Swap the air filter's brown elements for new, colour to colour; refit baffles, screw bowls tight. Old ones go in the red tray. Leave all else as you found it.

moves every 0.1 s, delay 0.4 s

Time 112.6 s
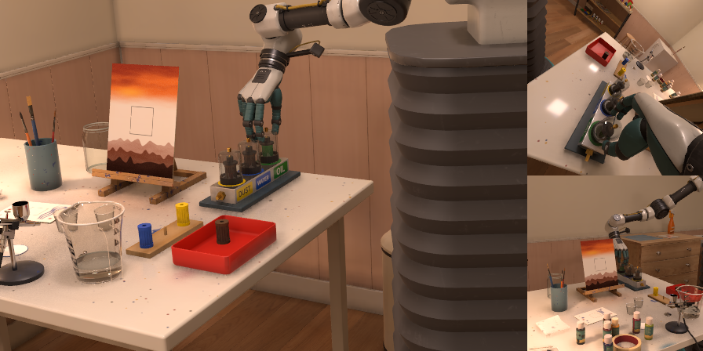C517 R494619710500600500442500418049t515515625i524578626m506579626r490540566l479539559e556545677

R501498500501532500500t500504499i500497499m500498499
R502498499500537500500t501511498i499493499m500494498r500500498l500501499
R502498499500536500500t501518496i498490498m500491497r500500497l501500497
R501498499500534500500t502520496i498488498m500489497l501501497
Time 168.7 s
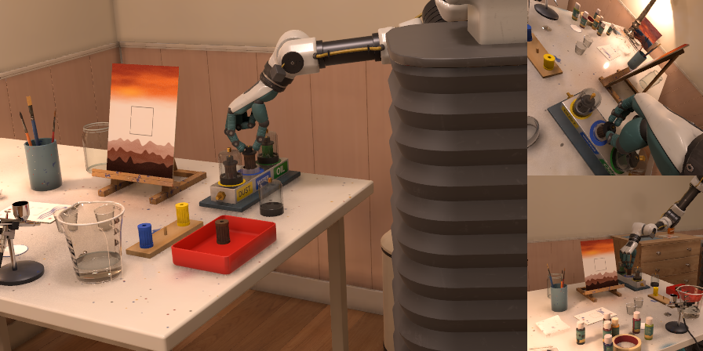C517 R484621694500600500402500519019t515530624i524565625m506565625r490540566l479539559e583561665

R500498500
hold
R500498499
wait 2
R500500499t500505500i500493500m500494500
R501501499
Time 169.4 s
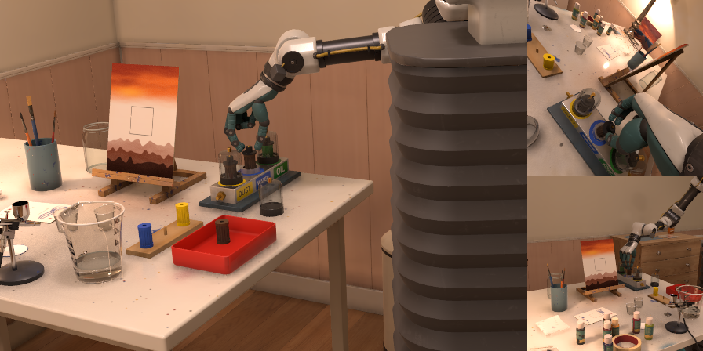C517 R484621694500600500402500519022t515529624i524565626m506565626r490540566l479539560e583561665

Rt500505500i500493499m500494499
Rt500505500i500498499m500495499
Rt500501500i499496499m500499500
Rt501509496i498492497m500496498r500500498l500500498
Rt502517493i498488496m499493496r500500497l501500497
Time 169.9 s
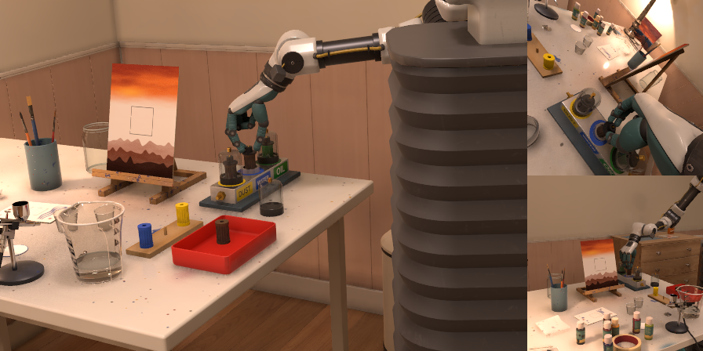C517 R484621694500600500402500519012t515533624i524560626m506560626r490540566l479539560e583561665

Rt502515494m499494497r500500497
Rm500495498r500500497l501501497
R500498498r500500497
Ri497487496r500500497l500500498
